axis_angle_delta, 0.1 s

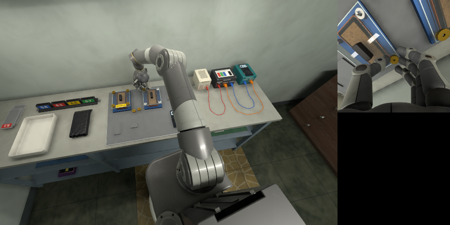R 774 38 73, 0 0 -100, 77 63 0, 20, tips 0 -21 175, 30 15 176, 0 22 178, -30 15 176. Camera 5 131 894, 50 -20 -84, -36 -93 0

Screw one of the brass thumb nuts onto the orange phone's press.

position: 0.0 0.1 -0.1; rotation: 0.01 0.00 -1.00 25.2; gripper: 0.6; thumb: 0.0 0.7 -0.2; index: 0.0 0.0 0.0; middle: 0.0 -0.9 -0.3; ring: 0.0 0.0 0.0
